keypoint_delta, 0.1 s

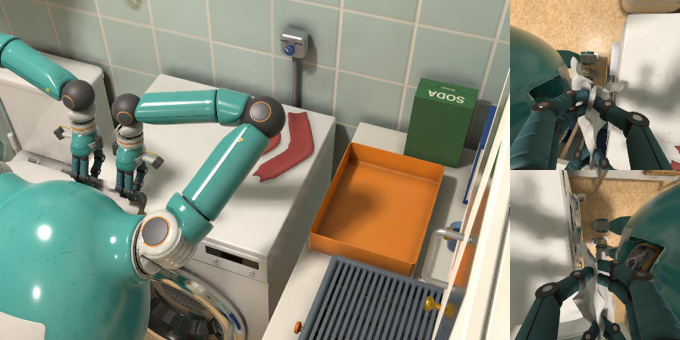R -324 1177 1052, -9 98 -15, -37 -17 -91, 0, tips 0 -10 144, 12 8 144, -12 7 145. L -430 1175 1098, -4 99 -16, 39 17 91, 0, tips 0 3 143, 12 -14 144, -12 -13 145. Base. Camera 2181, -2 72 69, 100 3 0

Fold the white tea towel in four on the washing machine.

R495525486498499490499497491t500526484i500483491m500479489 L493525486495500489495498489t500477484i500518492m500519491 B500500500
